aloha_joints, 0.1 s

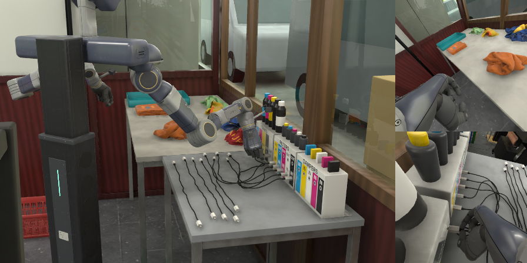R joints 46 46 -43 61 3 -101 149, 505 -502 45, 43 -18 -88, -84 -45 -32, 0, tips 14 41 105, 19 56 107, 6 45 62, -10 43 56, -22 42 51. L joints 79 69 -88 123 44 -75 72, 449 269 195, 11 -24 -97, -91 -42 0, 7, tips 18 -31 106, 18 -63 108, 7 -44 74, -10 -40 66, -21 -40 59. Torso joints 607. Base. Camera -1259 -1146 692, 84 46 -28, 48 -88 0
[1.380, 1.208, -1.542, 2.147, 0.767, -1.315, 1.260, 0.07, 0.018, -0.031, 0.106, 0.018, -0.063, 0.108, 0.007, -0.044, 0.074, -0.010, -0.040, 0.066, -0.021, -0.040, 0.059, 0.802, 0.794, -0.751, 1.056, 0.057, -1.760, 2.597, 0.00, 0.014, 0.041, 0.105, 0.019, 0.056, 0.107, 0.006, 0.045, 0.062, -0.010, 0.043, 0.056, -0.022, 0.042, 0.051, 0.607, 0.000, 0.000, 0.000]

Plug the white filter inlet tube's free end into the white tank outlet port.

[1.364, 1.209, -1.541, 2.143, 0.762, -1.322, 1.269, 0.07, 0.018, -0.031, 0.106, 0.018, -0.064, 0.108, 0.007, -0.044, 0.073, -0.010, -0.040, 0.066, -0.021, -0.040, 0.059, 0.785, 0.834, -0.739, 0.991, 0.063, -1.712, 2.585, 0.00, 0.021, 0.064, 0.087, 0.025, 0.029, 0.087, 0.006, 0.045, 0.063, -0.010, 0.043, 0.055, -0.021, 0.042, 0.051, 0.607, 0.000, 0.000, 0.000]
